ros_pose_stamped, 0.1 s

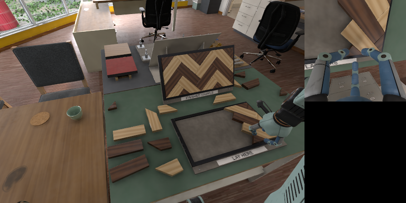R 235 -348 68, 14 -23 -96, -51 -85 13, 36, tips 0 -26 147, 23 13 147, -23 13 146. Base. Camera 57 188 601, 66 -19 -72, -27 -96 0
pose: {position: {x: 0.2349, y: -0.3483, z: 0.0676}, orientation: {x: 0.957, y: -0.256, z: 0.099, w: 0.093}}
gripper: {position: 0.0365}
thumb: {thumb_x: 0.0000, thumb_y: -0.0258, thumb_z: 0.1467}
index: {index_x: 0.0228, index_y: 0.0130, index_z: 0.1471}
middle: {middle_x: -0.0231, middle_y: 0.0132, middle_z: 0.1465}
base: {forward: 0.0000, left: 0.0000, turn_left: 0.000}

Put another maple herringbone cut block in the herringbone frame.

pose: {position: {x: 0.2379, y: -0.3449, z: 0.0696}, orientation: {x: 0.959, y: -0.248, z: 0.100, w: 0.092}}
gripper: {position: 0.0517}
thumb: {thumb_x: 0.0000, thumb_y: -0.0378, thumb_z: 0.1468}
index: {index_x: 0.0329, index_y: 0.0190, index_z: 0.1471}
middle: {middle_x: -0.0331, middle_y: 0.0192, middle_z: 0.1465}
base: {forward: -0.0001, left: -0.0001, turn_left: 0.000}
